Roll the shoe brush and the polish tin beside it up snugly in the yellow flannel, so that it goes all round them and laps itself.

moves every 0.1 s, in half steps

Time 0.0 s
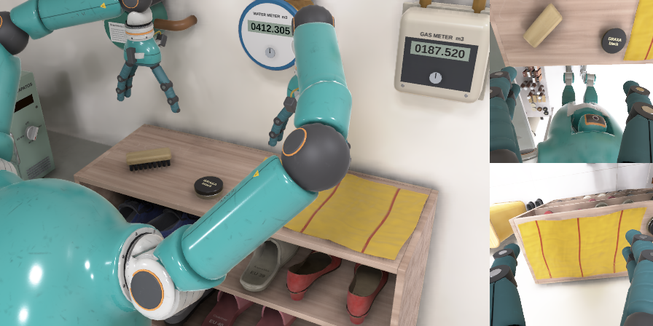C531 R526637493501600500415501552126t500425646i512574647m488574647e521602422 L441639551500600500585500448126t500575645i512426647m488426647e369598553

hold
hold
R503500497500502500500
R505498493502504499500
R509498489503506500500
R513498484503508500500
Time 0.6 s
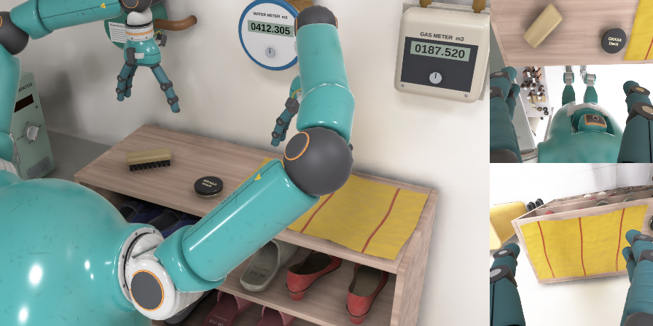C531 R528637491501600501417500555126t500425646i512574647m488574647e521603420 L441639551500600500585500448126t500575645i512426647m488426647e369598553

R516500482504510499500e504506476
R518500477504510499500e503506472
R521500475506512501500e506510469
R522502474507514502500e509516467
R522506474507516502500e510522465
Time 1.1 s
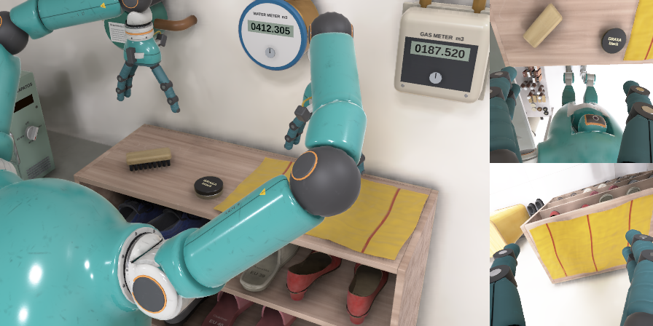C531 R533637485501600507424496564126t500425646i512574647m488574647e523606413 L441639551500600500585500448126t500575645i512426647m488426647e368598553

R522510474507516502500e513526466
R522514474508516504500e515530464
R521518475509516505500e516534466
R517524480508516506500e520538471
R514526486506514508500e522542476
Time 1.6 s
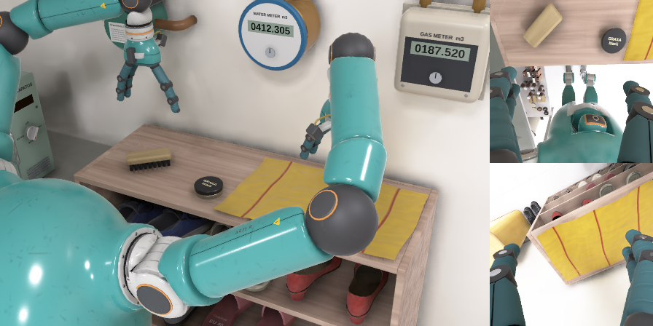C531 R539642478498599515435487575126t500425646i512574647m488574647e528615403 L441638550500600500585500448126t500575645i512426647m488426647e368598553

R509530492508512509500e521544482
R504536499508512509500e524550488
R498536507508510509500e526550497
R492536515506506510500
R484536524505502509500e528548515
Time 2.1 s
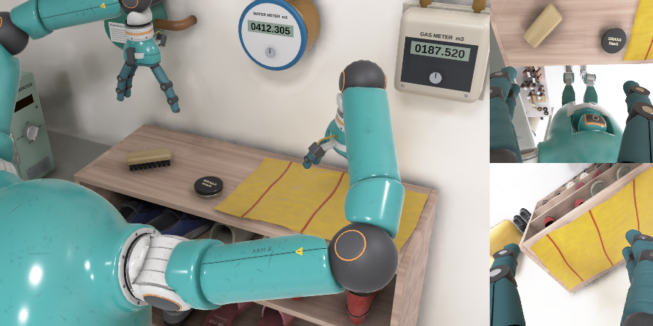C531 R538652480490597523443476579126t500425646i512574647m488574647e535629402 L441639551500600500585500448126t500575645i512426647m488426647e369599553

R477538532502500509500e525540524
R470534538504498507500e525540534
R459530545504494507500e526540544
R452524548503494503500e523532549
R446520551501492502500e521526556
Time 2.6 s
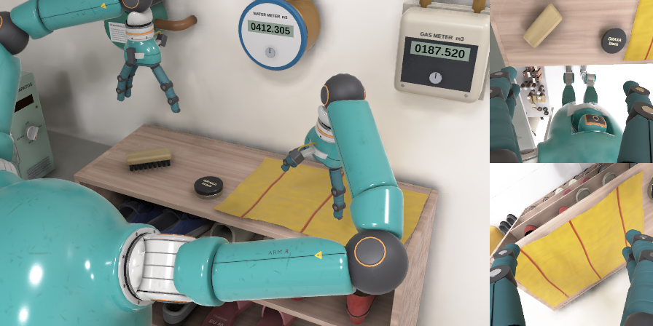C531 R528660492484596524442471576126t500425646i512574647m488574647e542640411 L441639551500600500585500448126t500575645i512426647m488426647e369598553

R441516552500490500500e517518564
R437512550500488497500e512510568
R433508548501486494500e508502569 Le500500500
R429504543502486493500e505494569
R430502538501486492500e500486568
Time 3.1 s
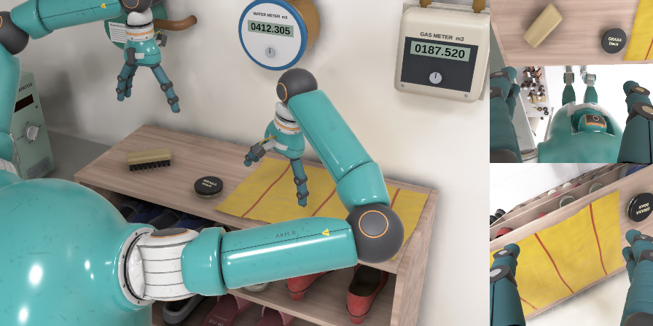C531 R510663505486597522432474569126t500425646i512574647m488574647e545642430 L441639551500600500585500448126t500575645i512426647m488426647e369598553

R432500534501486489500e495480566
R435500528501488486500e491476565
R437500521501488486500e488472560
R440498519501488486500e482466554 Le499498498
R445500515503490485500e480466551
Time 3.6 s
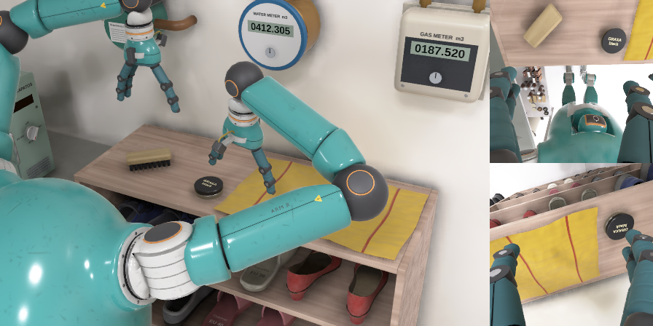C531 R493663512497598522422484560126t500425646i512574647m488574647e542635448 L441639551500600500585500448126t500575645i512426647m488426647e368598553

R452500511502492483500e482468544
R458498506503492485500e480468538
R463498505501492486500e480468532
R469500503503494487500e479470528
R474500503503494487500e482474523
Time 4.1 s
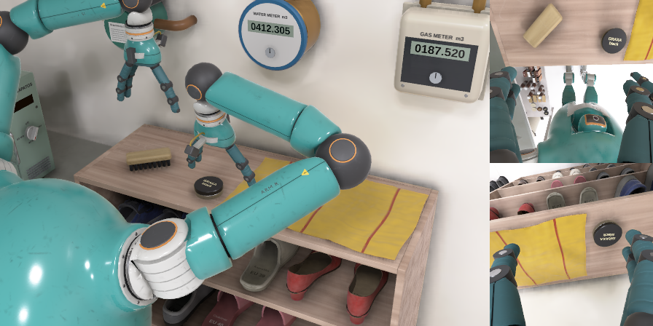C531 R483662514510597524416495555126t500425646i512574647m488574647e536626458 L441638551500600500585500448126t500575645i512426647m488426647e368598553

R478500502502496490500e481474518
R484500500501496492500e486482514
R490498501502498493500e488484510
R493500501
hold
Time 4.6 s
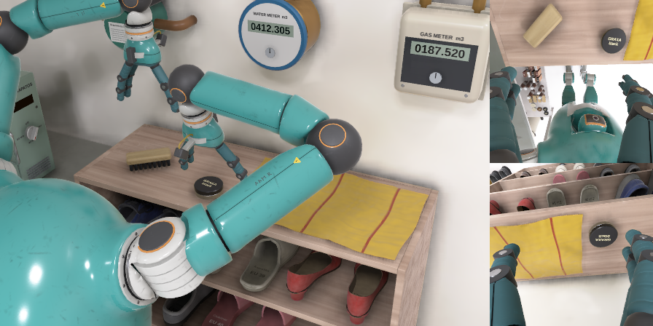C531 R479662515515596525415500553126t500425646i512574647m488574647e533621462 L441639551500600500585500448126t500575645i512426647m488426647e368598553

R499502498499498498500
hold
R500500500500500500500
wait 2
B501497500
B502493501
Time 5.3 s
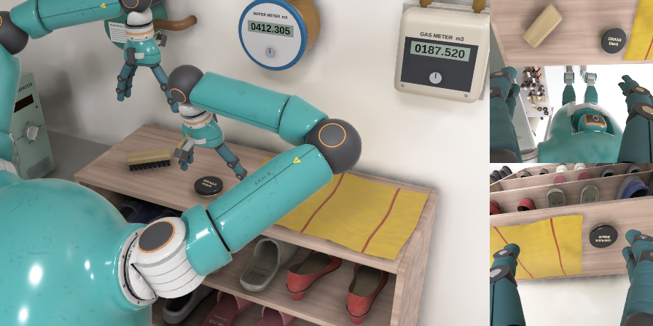C531 R479662514516596525415500552126t500425646i512574647m488574647e533621462 L441639551500600500585500448126t500575645i512426647m488426647e369598553

B502489502
B503485502
B504481502
B505478502
B505475503
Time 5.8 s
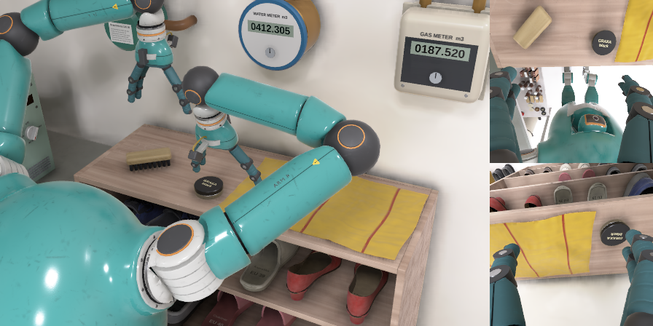C531 R488662512515596525414500552126t500425646i512574647m488574647e541621460 L449639548500600500586500448126t500575645i512426647m488426647e377598550

B506472503
B507469504
B507467504
B508466504
B508464504
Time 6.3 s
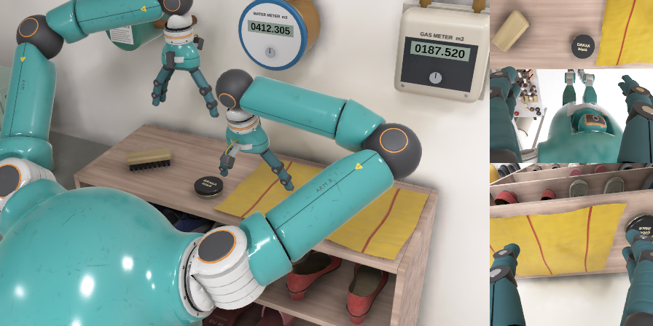C531 R503662507515596525414500550126t500425646i512574647m488574647e558621456 L464639543500600500586500450126t500575645i512426647m488426647e392598544

B508463504
B508462504
B508462505
B508462505
B509463504
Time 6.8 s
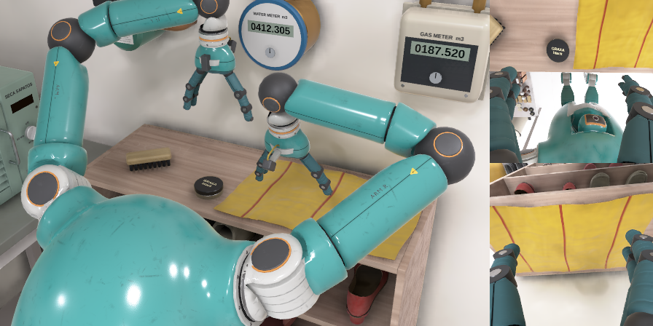C531 R522662502515596526413500549126t500425646i512574647m488574647e578621452 L482639537500600500587500451126t500575645i512426647m488426647e410598536

B508464504
B507466504
B507468504
B507470504
B506473503
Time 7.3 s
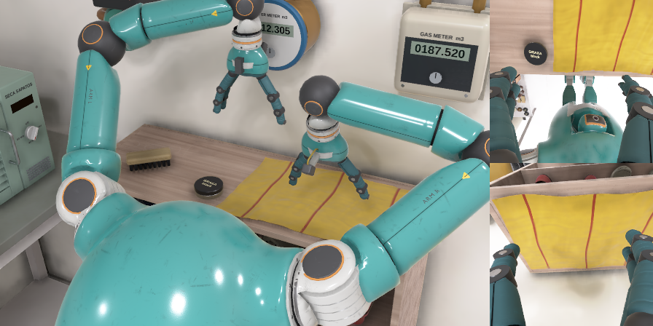C531 R539662498514596526412500548126t500425646i512574647m488574647e595621448 L499639532500600500588500453126t500575645i512426647m488426647e427598530

B505476503
B505479502
B504482502
B503486502
B502490501
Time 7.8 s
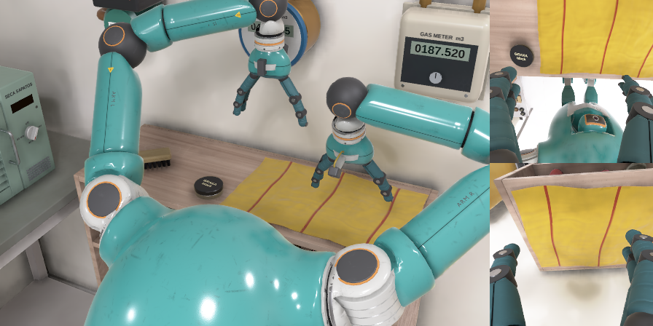C531 R550662495514596526412500547126t500425646i512574647m488574647e606621446 L509639529500600500588500453126t500575645i512426647m488426647e436598527

B501494500
hold
hold
R497500502t500501500i500499500m500499500 L497502502t500499500i500501500m500501500
R484502509t500509500i500491500m500491500 L484506509502506499500t500491500i500509500m500509500
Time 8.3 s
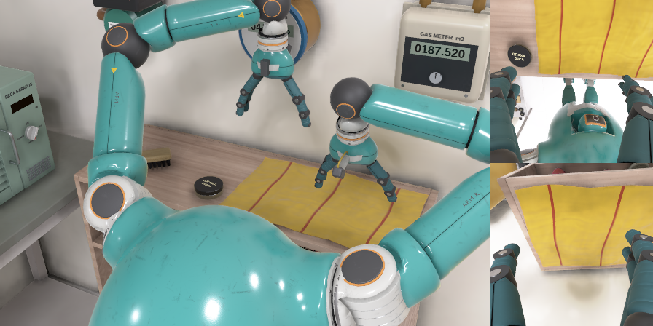C531 R551662495514596526412500547126t500425646i512573647m488573647e607621446 L510639529500600500588500453126t500575645i512426647m488426647e438598526

R469506515t500507502i500497501m500497501 L469514518503512498500t500488500i500512500m500512500
R444510529498500501500t500516504i500488503m500488503 L446524532504518495500t500489500i500511500m500511500
R425512540t500502499i500497499m500497499 L429532542504524492500t500492500i500511500m500511500
R415514547498498501500i500499499m500499499 L417538549504528492500t500494500i500510500m500510500e404540508
R413516547498498501500t500496497i500501498m500501498 L414540548507530492500t500494500i500504500m500504500e403542499
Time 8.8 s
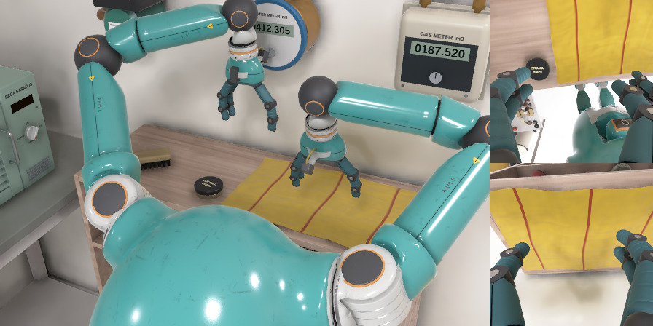C531 R535665504513596525411500547111t500436647i512564648m488564648e596620462 L495646538505600503578498437098t500559646i512444647m488444647e419606529

R412514545498500501500t500503500i500497500m500497500 L415538547507530492500t500494500i500504500m500504500e406546494
R412514545498500501500t500519503i500485502m500485502 L415538550505530494500t500497501i500506500m500506500e409548487
R411516548t500504500i500498500m500498500 L415538550507530492500t500502500i500502500m500502500
R412516549500498503500t500495499i500504499m500504499 L415540550507530492500t500499500
R413514547t500490498e414502541 L414538548507532492500t500487500i500510500m500510500
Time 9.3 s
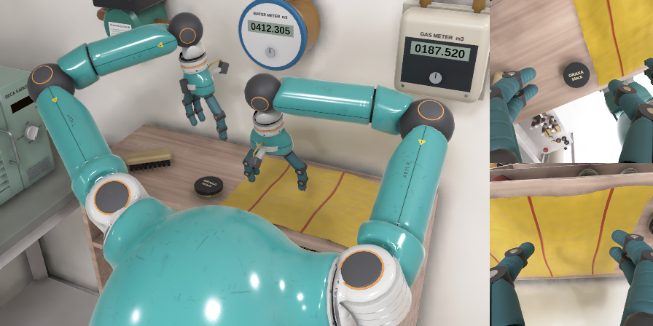C531 R511669517512597523411500546101t500441647i512559648m488559648e573621479 L471657551514599506557497418090t500556646i512449647m488449647e395619525

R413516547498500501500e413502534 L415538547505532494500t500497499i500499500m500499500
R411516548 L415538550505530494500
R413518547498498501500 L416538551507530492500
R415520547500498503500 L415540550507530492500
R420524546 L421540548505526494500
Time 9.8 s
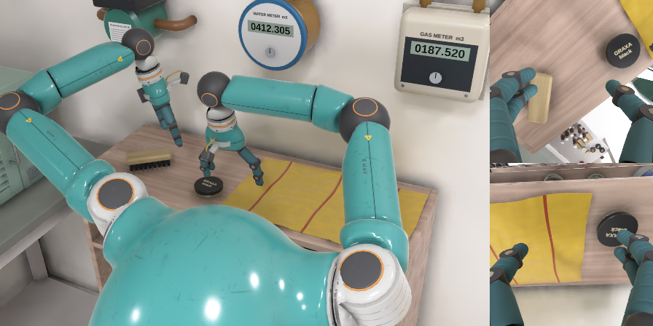C531 R487674530511597521411501546110t500436646i512563647m488563647e547624487 L448667565523597506530498405087t500552645i512448647m488448647e378629515

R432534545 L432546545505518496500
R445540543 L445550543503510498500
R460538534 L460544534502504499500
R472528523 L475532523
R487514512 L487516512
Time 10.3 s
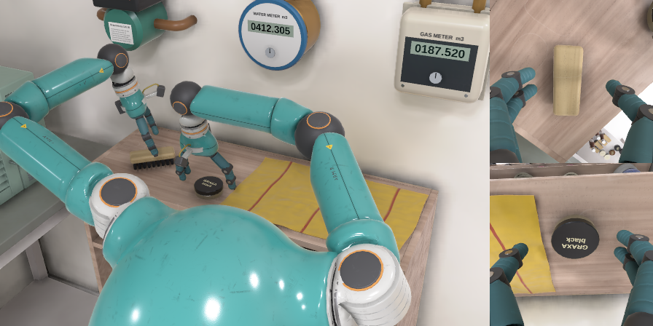C531 R473683540511597521411500545110t500436646i512563647m488563647e529632489 L434679575526596505521499402087t500553645i512448647m488448647e375632512

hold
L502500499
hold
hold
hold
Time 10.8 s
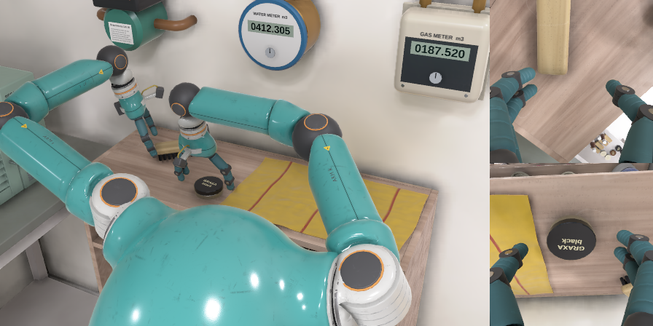C531 R472684541511597522411500545110t500436646i512563647m488563647e529632489 L434680575526596506521500402087t500553645i512448647m488448647e375632512

L512500509504500495500
L526502518507502490500
L540504528509502486500
L549504533513500483500
L542504531513500483500
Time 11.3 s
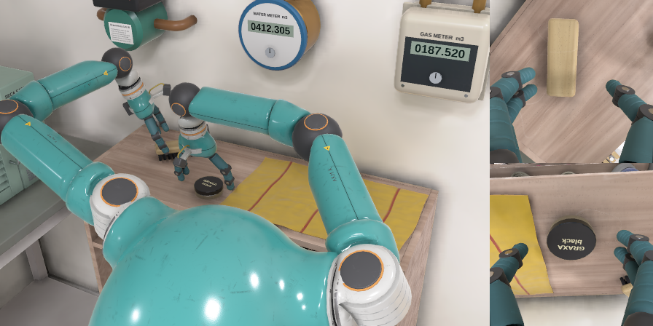C531 R472684541511597522411500545110t500436646i512563647m488563647e529632489 L442680581536593512521505402087t500553645i512448647m488448647e377632514

L531502522511500487500
L515500511
L505500504
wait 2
Rt500505500i500497500m500497500 L500500500t500496500i500503500m500503500
R501502502t500506500i500496500m500496500 L503502500i500504500m500504500
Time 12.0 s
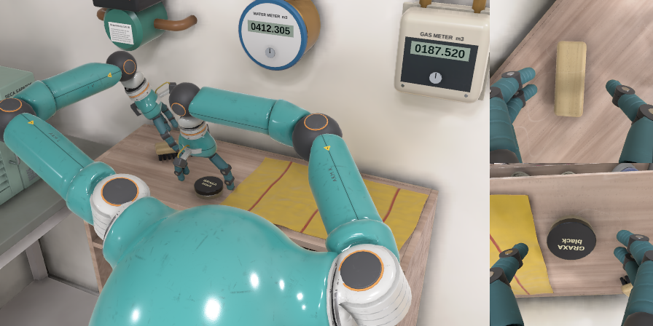C531 R472684541511597522411500545108t500437646i512562647m488562647e529632489 L446681584541590516521508403086t500552645i512449647m488449647e377632515

R501504504i500496500m500496500 L507504502502500499500t500496500
R502506506i500496500m500496500 L508506504i500504500m500504500
R501506504i500496500m500496500e499496498 L508508504503500500500t500498500i500504500m500504500
R502506506t500501500i500496500m500496500 L507508502t500498500i500504500m500504500
R502506506t500502500i500496500m500496500 L507506502503500500500t500497500i500504500m500504500
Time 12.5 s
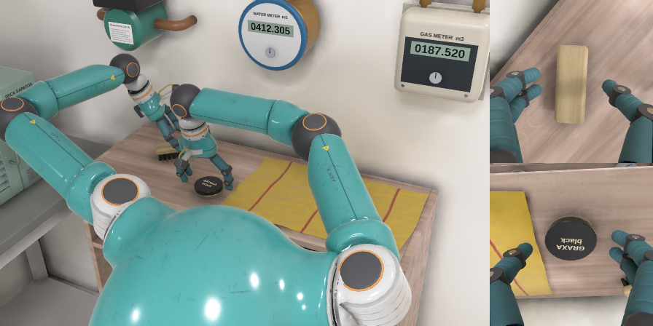C531 R473685542511597522411500545097t500442646i512556647m488556647e529632489 L448682585541590518521510403076t500547645i512455647m488455647e378632516

R502508506t500503500i500496500m500496500 L508506504t500497500i500504500m500504500
R502508506t500503500i500496500m500496500 L508508504503502500500t500497500i500505500m500505500
R502508503t500503500i500495500m500495500 L508508504t500496500i500505500m500505500
R501508502t500503500i500495500m500495500 L507508502t500495500i500505500m500505500
R501506502t500503500i500495500m500495500 L505510504t500495500i500505500m500505500
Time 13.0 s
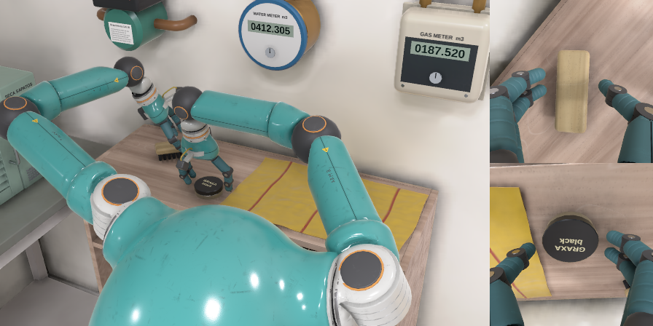C531 R473687543511597522411500545086t500446646i512550647m488550647e529633489 L450684586541589519521511403064t500542645i512461647m488461647e379632517

R501508502t500503500i500495500m500495500 L504510502t500495500i500505500m500505500
R501508502t500504500i500495500m500495500 L504510502t500495500i500505500m500505500
R500508503t500504500i500495500m500495500 L504510502t500495500i500505500m500505500
R500508503t500504500i500495500m500495500 L505510504t500495500i500505500m500505500
R500506500t500504500i500495500m500495500 L504506502t500495500i500506499m500506499
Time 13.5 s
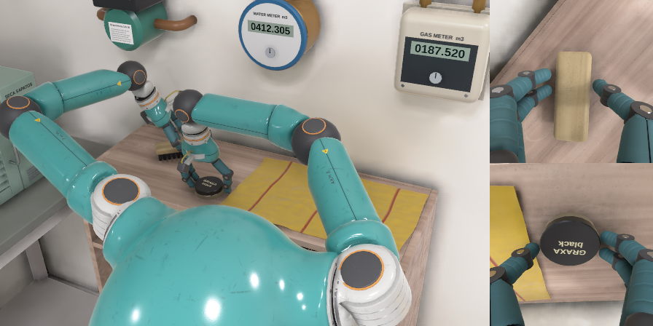C531 R474689544511597522411500545074t500451646i512543647m488543647e529635489 L452687587541589519521511403049t500535645i512468647m488468647e380632518

Rt500504500i500495500m500495500 Lt500495500i500506499m500506499
R500500500t500504500i500495500m500495500 L500500500t500495500i500505500m500505500
Rt500504500i500495500m500495500 Lt500501500i500500501m500505500
Rt500499500i500499500m500495500 Lt500497500i500502500m500501500
Rt500499500m500495500 Lt500493499i500505499m500503499
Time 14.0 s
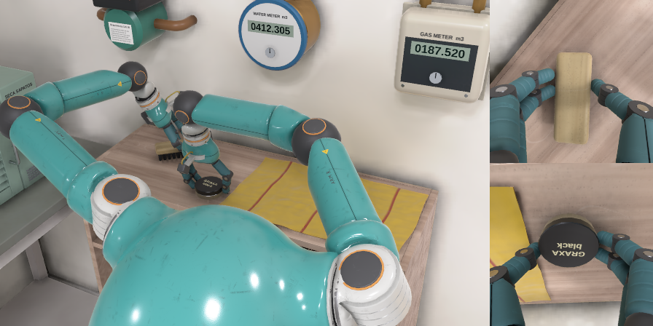C531 R474690544511597522411500545065t500455646i512538647m488536647e529635490 L452687587541589519521511403043t500532646i512471647m488473647e380632518

Rm500495500 Lt500488497i500508497m500506498
Rt500503500i500498500m500499500 Lt500490497i500508498
Rt500508499i500495499m500497499 Lt500489497i500509498m500508498
R500490500t500512499i500492499m500494499 L500488500
R500476500m500493499 L502470499
R515466494t500511499i500491499m500491499 L518462487501490502500
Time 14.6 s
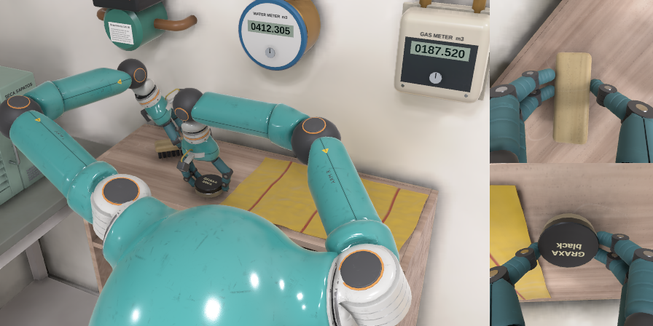C531 R474687544511597522411500545062t500456645i512537647m488534647e529634489 L452684587541589519521511403040t500530645i512472646m488473646e380632518

R536466481 L540466470500478503500
R558476470502500499500 L562476459498470504500
R572490462e589478497 L570488454498466504500e525482517
R579498459502500499500 L572496452498464504500
R579500459503500498500 L572496452497464502500
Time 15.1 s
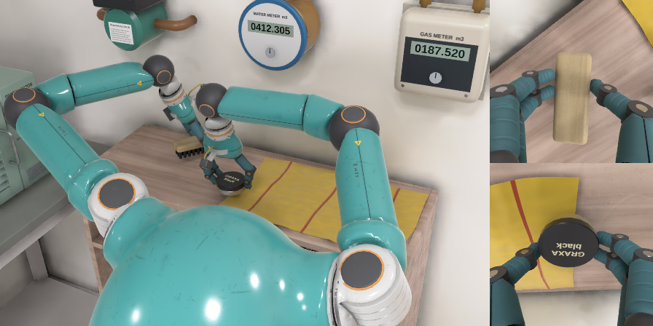C531 R489682536512597523411500545062t500456645i512537647m488534647e549628488 L467679576531591528546512412040t500530645i512472646m488473646e385628521

R579500459503500498500 L572500452495464504500
R578502458502500499500 L573498454497464502500
R581502458502500499500e583490471 L578498455497464502500
R581500458503500498500 L585498453497464502500
R575500460 L590500457498466501500e608464535
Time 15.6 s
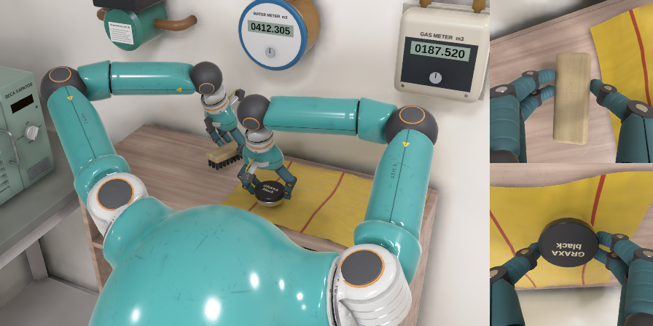C531 R511683524513595527411499545062t500456645i512537647m488534647e573626481 L488679564518592534572512431040t500530645i512472646m488473646e404621532

R572502462500500497500 L596502462498466501500e617468531
R554508473 L600500467498470501500e621472523
R533518484 L600502467499476498500e621478513
R514524492500500500500 L598504465499482498500
R503524498 L596506465499486498500
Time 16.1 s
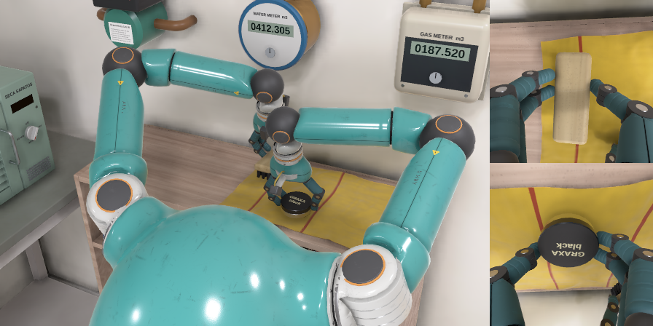C531 R523686518514595528411500545062t500456645i512537647m488534647e585628475 L515679554508593537587512452040t500530645i512472646m488473646e436614537

R500516500 L596504465
L594504463500498500500
L575510467
L554520475e559504486
L527524490
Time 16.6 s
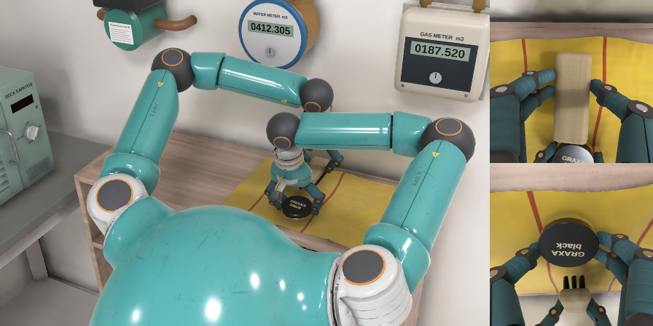C531 R524688518514595528411500545062t500456645i512537647m488534647e585629476 L537682545506593537588512455040t500530645i512472646m488473646e460615534

L508524497
L500518500
hold
L500500500
hold
Rt500510499i500492499m500492498 Lt500491498i500508498
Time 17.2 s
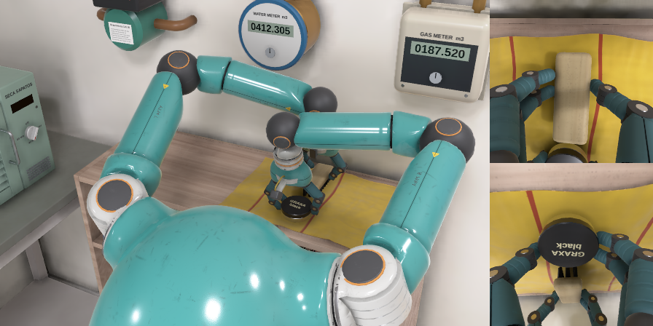C531 R523688518514595528411500545062t500456645i512537647m488534647e585629476 L538686545507593537588512454040t500530645i512472646m488473646e462616535

Rt500504500i500496500m500497500 L500500500t500496499i500504499m500503499
R503500498t500499500i500501500m500501500 L502498499t500501500i500499500m500499500
R502490496t500498500i500502500m500502500 L500488497495498496500t500502500i500498500m500498500
R499476496497500502500t500497500i500503500m500503500 L498472497488498494500t500503500i500497500m500497500
R487466499492500503500t500497500i500504500m500504500 L484464502481500494500t500504500i500496500m500496500
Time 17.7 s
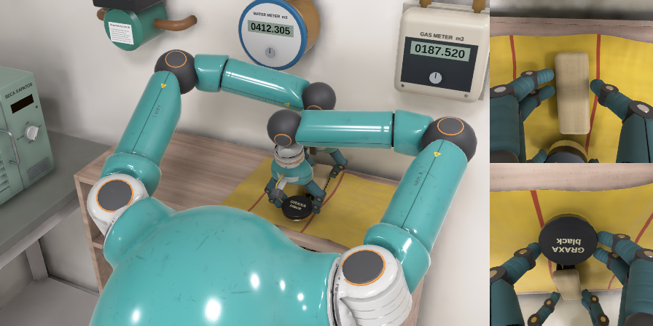C531 R524686517513595527411499545066t500454645i512539647m488536647e585628475 L538683544509594533589508455045t500533645i512470647m488471646e460616535

R471462504488500504500t500498500i500505500m500505500 L468464506476500495500t500509500i500490500m500490500
R447472512485500506500t500501500m500507500 L445478516479500498500i500490500m500490500
R425490520483500507500t500503500 L422494525484500502500m500492500
R416504524483500507500e427504539 L414506528488500507500
R416508524484500509500 L417514529490500507500t500501500
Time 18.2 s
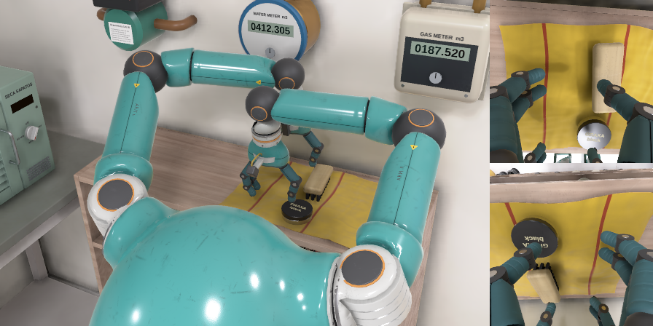C531 R508681521507599513411501545072t500454645i512543647m488543647e571627482 L522679549509598517589500454064t500541645i512460647m488460646e442617539

R428516523487502509500 L427526526490500507500e442512505
R444528521490500507500 L443538524492500506500
R461532518494500505500 L461540518495500506500
R473528515495500504500 L473536515496498505500
R486518508 L486520508
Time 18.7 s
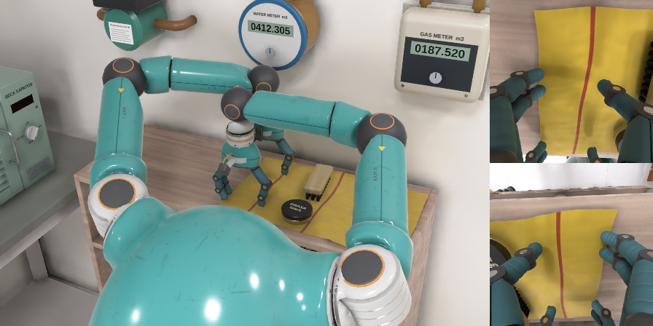C531 R494687526502600504411500545072t500455645i512543647m488543647e558633488 L507688554504599510589501455065t500541645i512460647m488460646e431622541

L495508504498500501500
hold
L502498499
R500500500
hold
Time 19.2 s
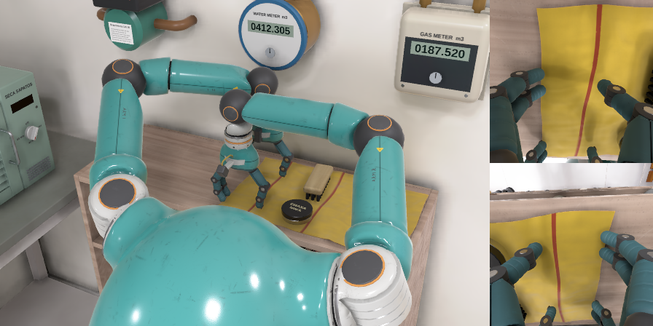C531 R493688526501600504411499545072t500455645i512543647m488543647e558634489 L507689555503600509589501455065t500542645i512460647m488460646e431622541

R497502502 L498502501
R489506505 L497506502
R485510506 L494512505
R491512504 L495514504
R497512502 L498512501
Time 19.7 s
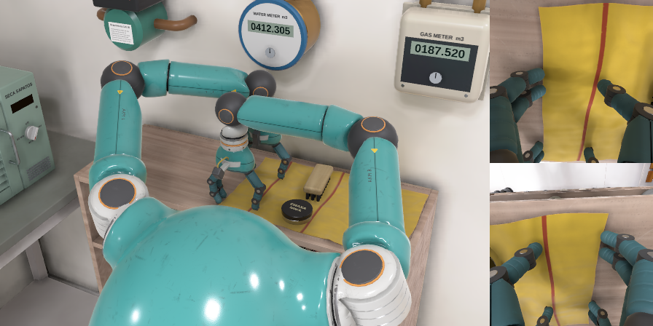C531 R491690527501600504411500545072t500455645i512543647m488543647e555635489 L506691555503599509589501455065t500542645i512460647m488460646e430623541

R500508500 L500510500
R500506500 L500508500
R500506500 L500506500
L501506502
Rt500501500 L501506502
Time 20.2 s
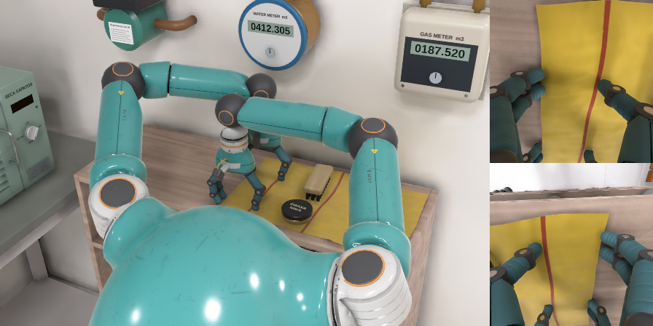C531 R491691527501600504411499545072t500455645i512543647m488543647e555635489 L506693555503599510589502455065t500542645i512460647m488459646e430624542

L500506503
hold
hold
R504506499498500501500t500503500i500499500m500499500 L503506500t500498500i500502500m500502501
R508506497t500505500i500495500m500495500 L506506498t500495500i500505500m500505501
R508506497t500505500 L508506497t500495500
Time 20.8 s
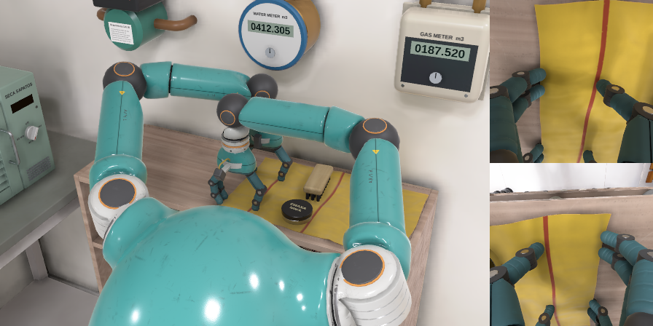C531 R492691527501600504411499545067t500458645i512542646m488541647e556636489 L506693555502599510589502455062t500539645i512462647m488458647e431624542

R508506497t500505500i500495500m500495500 L508506497t500495500i500505500m500505500
R508506497t500505500i500495500m500495499 L508506497502500499500t500495500i500505500m500505500
R506506498t500505500i500495500m500495499 L508506497t500495500i500505500
R506506498t500505501i500495500m500495500 L506506498t500495500i500505500m500505500
R506506498i500495500m500495500 L506506498t500496500i500505500
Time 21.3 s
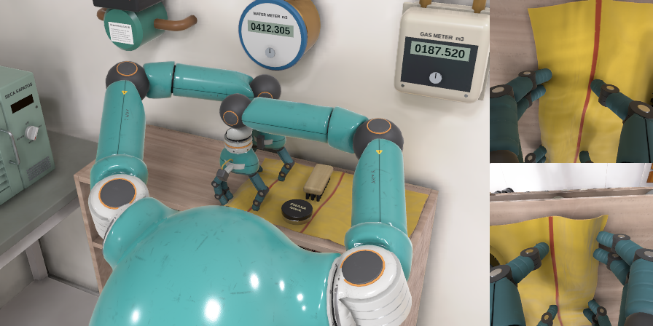C531 R493691526501600504411499545055t500464645i512537646m488534646e558636489 L508693554503599511589502455051t500532645i512469647m488460646e433624542

R506506498t500505500i500495500m500496500 L506506498t500496500i500505500m500505500
R506506498t500505500i500495500m500495500 L506506498t500496500i500505500m500505500
R506506498t500505500i500495500m500495500 L506506498t500496500i500505500
R506506498501500502500t500504500i500495500 L506506498500500500500t500496500i500505500
R506506498t500504500i500495500m500496500 L506506498t500496500i500505500m500500501
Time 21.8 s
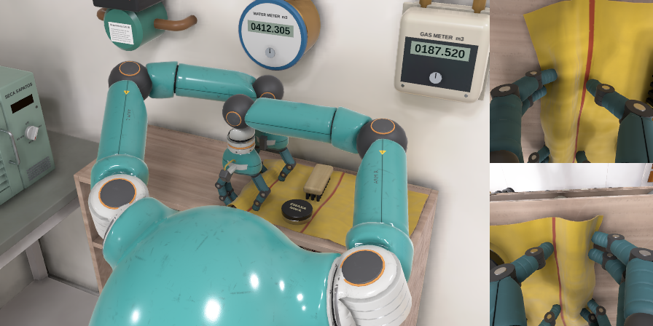C531 R494691525501600504411499545042t500470645i512531646m488528646e559636489 L510693553503599511589503455040t500526645i512476647m488461646e434624542

R506506498500500503500t500504500i500495500m500496500 L506506498501500502500t500496500i500505500
R506506498t500504500i500495500m500496500 L506506498t500496500i500505500
R506506498t500504500i500495500m500496500 L506506498t500496501i500505500
R505506496501500502500i500495500m500496500 L504506499498500501500t500497501i500505500m500500499
R505506496t500503501i500495500m500496500 L504506499t500496501i500505500
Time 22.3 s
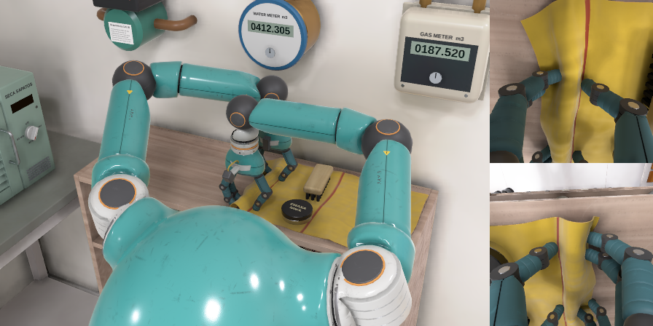C531 R496691525500600504411498545030t500476645i512524646m488522646e562636488 L511693553501599511589504455032t500520645i512483647m488459647e436624542

R506506498t500503501i500495500m500496500 L504506499t500496500i500505500m500499500
R506506498t500503501i500495500m500496500 L504506499t500496500i500505500
R505506496t500503500i500495500m500496500 L504506499t500496500i500505500
R505506496t500503500i500495500m500496500 L504506499t500496501i500505500
R506506498t500503501i500495500m500496500 Lt500496501i500506500
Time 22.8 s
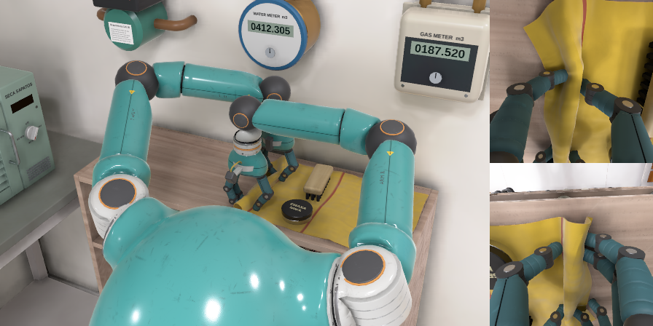C531 R497691524500600505411498545018t500481645i512517647m488516646e563636488 L513693552502599511589503455022t500514645i512491647m488458647e438624542

R506506498t500503501i500495500m500496500 L502506499t500496501i500506500
Rt500503501i500495500m500496500 L500508500501500502500t500495500i500506500
R503506498t500503501i500495500m500496500 Lt500494500i500506500
R502504499t500504500i500495500m500496500 L497506502t500494500i500505500
Rt500504500i500495500m500496500 Lt500494500i500504499
